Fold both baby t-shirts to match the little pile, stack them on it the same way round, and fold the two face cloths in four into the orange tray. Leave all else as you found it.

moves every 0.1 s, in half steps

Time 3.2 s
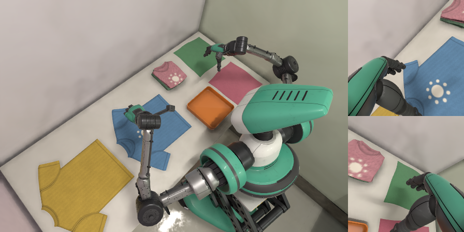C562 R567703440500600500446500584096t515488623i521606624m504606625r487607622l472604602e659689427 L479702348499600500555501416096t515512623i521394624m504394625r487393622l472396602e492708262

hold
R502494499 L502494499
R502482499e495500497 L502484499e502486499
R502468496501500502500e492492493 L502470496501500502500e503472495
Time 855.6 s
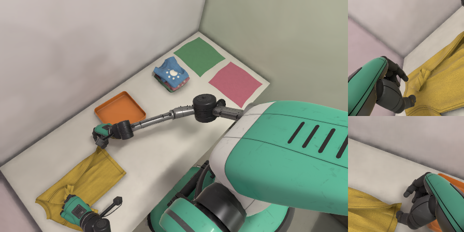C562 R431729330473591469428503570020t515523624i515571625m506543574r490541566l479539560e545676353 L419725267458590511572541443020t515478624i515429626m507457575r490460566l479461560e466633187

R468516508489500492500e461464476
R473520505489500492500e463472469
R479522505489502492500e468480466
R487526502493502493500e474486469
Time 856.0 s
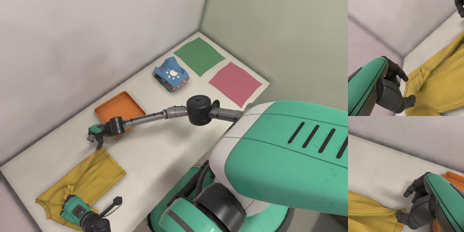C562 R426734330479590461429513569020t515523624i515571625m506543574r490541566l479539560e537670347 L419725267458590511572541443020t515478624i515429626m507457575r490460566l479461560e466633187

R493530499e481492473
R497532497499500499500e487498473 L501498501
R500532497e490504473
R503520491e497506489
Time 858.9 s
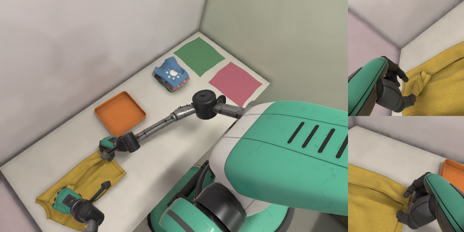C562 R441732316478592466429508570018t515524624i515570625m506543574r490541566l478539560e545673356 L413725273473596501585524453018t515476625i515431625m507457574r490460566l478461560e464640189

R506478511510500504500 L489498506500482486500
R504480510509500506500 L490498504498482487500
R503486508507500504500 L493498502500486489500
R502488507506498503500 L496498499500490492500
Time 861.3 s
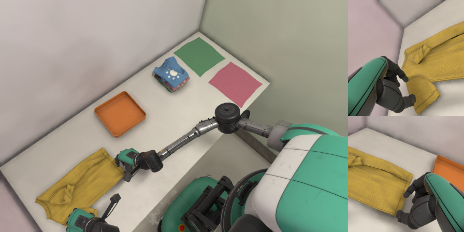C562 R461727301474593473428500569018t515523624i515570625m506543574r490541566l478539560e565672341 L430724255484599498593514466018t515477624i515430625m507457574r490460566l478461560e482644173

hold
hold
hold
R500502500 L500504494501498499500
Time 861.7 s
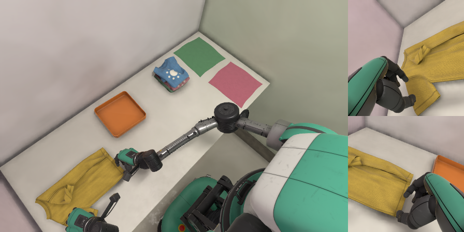C562 R460727301474593473428500569018t515523624i515570625m506543574r490541566l478539560e565672341 L430724255485599498593514466018t515477624i515430625m507457574r490460566l478461560e481644173

R496506501 L497510489500496497500
R492512503 L496518485500492494500
R490514504 L494522483500490492500
R492520503 L494528480501490490500
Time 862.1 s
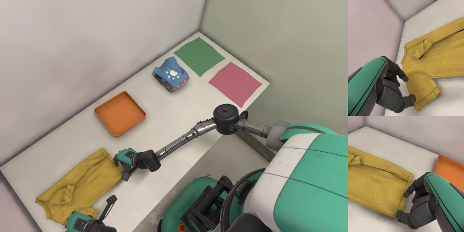C562 R459730302474593473428500569018t515523624i515570625m506543574r490541566l478539560e564672339 L429728252489599498595509472018t515477624i515430625m507457574r490460566l478461560e481645173

R492524503 L494532480501488490500
R492528500 L494534483500488492500
R492528500500502500500 L496532487498490490500
R493530502 L497532492498494493500
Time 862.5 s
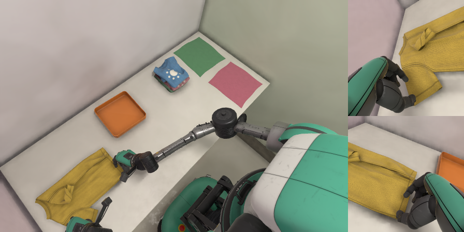C562 R457735302474593473428500570018t515523624i515570625m506543574r490541566l478539560e563674336 L428735249497600497598503479018t515477624i515430625m507457574r490460566l478461560e481648174

R494528503499500499500 L497528494500496494500
R496526501 L499524496499498496500
R497518500 L497518497
R500510500 L500510500
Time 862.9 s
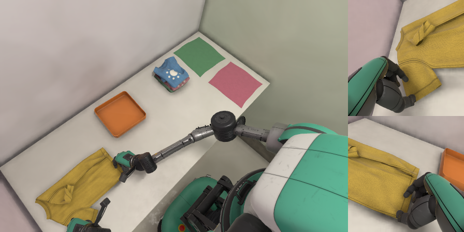C562 R456740302475593472428501570018t515523624i515570625m506543574r490541566l478539560e562676334 L428740248499600497598500480018t515477624i515430625m507457574r490460566l478461560e481651175

L500502500500500500500
hold
R500500500
hold
L500500500
R500502500 L500504500
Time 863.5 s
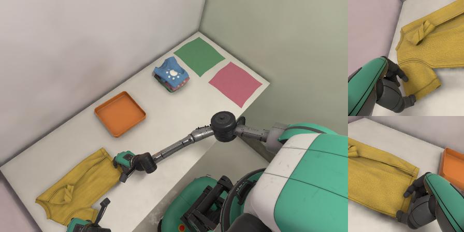C562 R456740302475593473428501570018t515523624i515570625m506543574r490541566l478539560e562676333 L428740248499600497598500480018t515477624i515430625m507457574r490460566l478461560e481651175

R499506501 L500506503
R497508500 L500508503
R497508500 L499508501
L499506501
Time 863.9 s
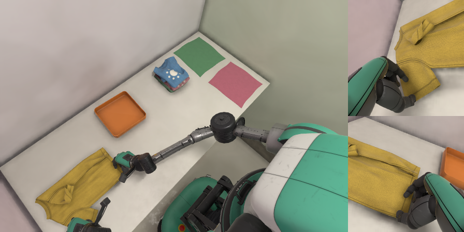C562 R455742302475593472428501570018t515523624i515570625m506543574r490541566l478539560e562677332 L428742248499600497598500480018t515477624i515430625m507457574r490460566l478461560e481652175

hold
hold
hold
R500502500
R499504499 L500504500
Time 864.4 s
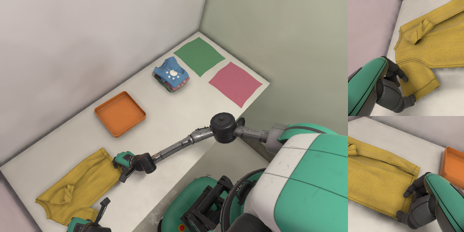C562 R455743302475593473428501570018t515523624i515570625m506543574r490541566l478539560e562677332 L428742249499600497598500480018t515477624i515430625m507457574r490460566l478461560e481653176

R500506497 L501506499
R500506497 L501508499
R499506499 L501506499
R497506497
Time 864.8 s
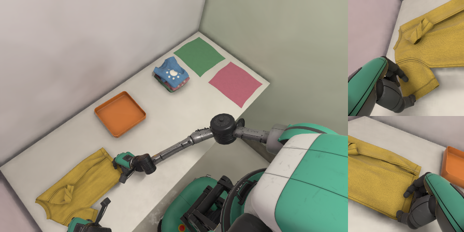C562 R455743302475593473428501570018t515523624i515570625m506543574r490541566l478539560e562677331 L428743249499600497598501480018t515476624i515430625m507457574r490460566l478461560e481653176

R499508499
R499506499i499501500 L500508500
R500506500499500499500 Li501500500
Lt501500500
Ri499501501
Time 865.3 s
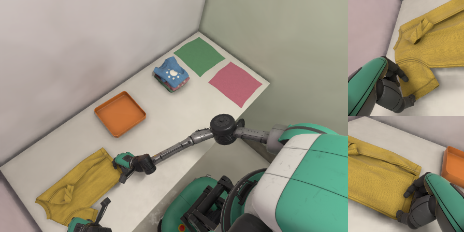C562 R455743301474593472428501570018t515523624i515570625m506543574r490541566l478539560e562677331 L428743249499600497598501480018t515476624i515430625m507457574r490460566l478461560e481654176

hold
Rt500505500i500496500m500500499r500500499l501500499
Rt500506499i501495499m500500497r500500497l501500497
R499508499t500504500i501496499
Rm500500497r500500497 Li499500500
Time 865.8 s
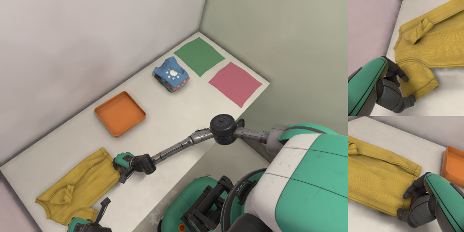C562 R455743301474593472428501570011t515528624i516566624m507543571r490540563l479539557e562677331 L428743249499600497598501480018t515477624i515430625m507457574r490460566l478461560e481654176

Rt500499500i500501500l500501499
hold
Rt500505499i500495499 Lt501495500i500504500
Rt501516496i501485496r500501499l500500499 L501506499
Rt502526491i503475491m500500498r500501498l500500498 Li500504500
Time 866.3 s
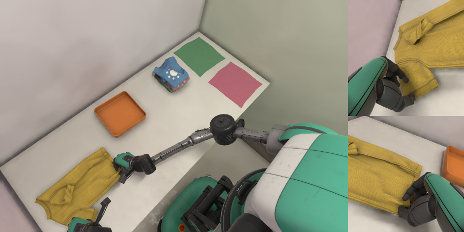C562 R455744301475593472428501570000t516537622i517557622m507543570r490541562l479540556e562677331 L428743249499600497598501480013t515473624i515433625m507457574r490460566l478461560e481654176

R499506499t502524490i503477490m500500497r500500497 Lt500496500i500505500
Rt502519492i503482492m500500497r500500497l501501498 Lt500496500
R499504499m500500497l501501498 Li501505500
Ri495486494m500500497r500501497l500501498 Lt500496500i501505500
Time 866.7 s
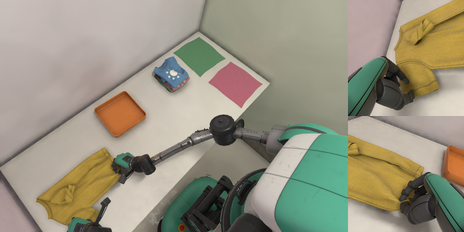C562 R455744301475593472428501570000t515542620i523553622m507543566r490541559l479541553e561678330 L428743249499600497598501480008t515470624i515437625m507457574r490460566l478461560e481654176

R499506501t503517492i497484492l500500498 Lt500496500i500505500
Rt503518492i497482491m500501498l500501498 Lt500496500i500505500
R500508503t504519492i499481491r500501499 Lt500496500i500505500
Rt506520492i503479490m500501499 L500508497t500496500i501505500
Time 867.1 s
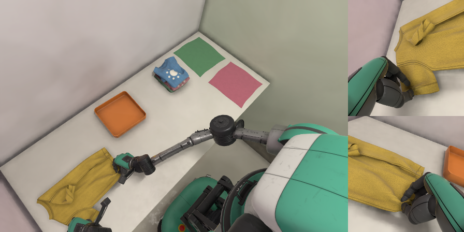C562 R455744301475593472428501569000t512542621i517554623m507544564r490542557l478542551e561678330 L428743249499600497598501480001t515465624i516442626m507457574r490460566l478461560e481654176

Rm500501499r499501499 Lt500496500i501506500
Rt507521491i504478489 Lt500496500i501506500
Lt500495500i501507499
Ri504477489 L501508499t500495500i501508498
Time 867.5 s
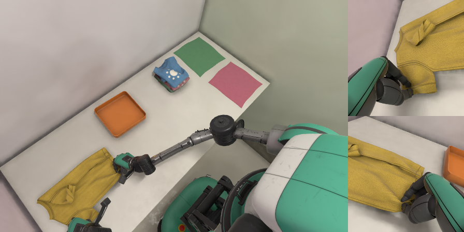C562 R455744301475593472428501569000t512542621i518554623m507545563r490543556l478542551e561678330 L428743249498600497598501480000t515462625i516446626m507457574r490460566l478461560e481653176

Rt507522490 Lt500494500
R500510503i503477488 Lt501493498i501509497
Ri503477488 Lt503481493i504521492m500500497r500499498l501500498
R501508501 Lt504470486i506532484r500500497
Lt505467483i507535481m500500497l501500497
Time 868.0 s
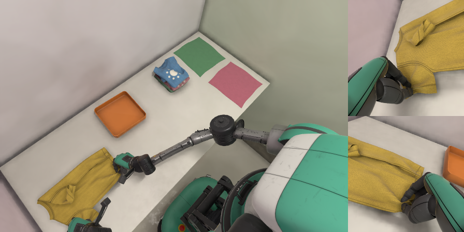C562 R455744301475593472428501569000t512542621i518553623m507545563r490543556l478542551e561677330 L428743249499600497598501480000t514462625i516447626m507456572r490460564l479461558e481653176

L500506500m500500497r500500497
R501510501t507523490 Lm500500497r500500497l501500497
Lm500500497
Lm500500497r500500497l500500498
R500510503t507523489i504476487 L499508499m500500497l500500498
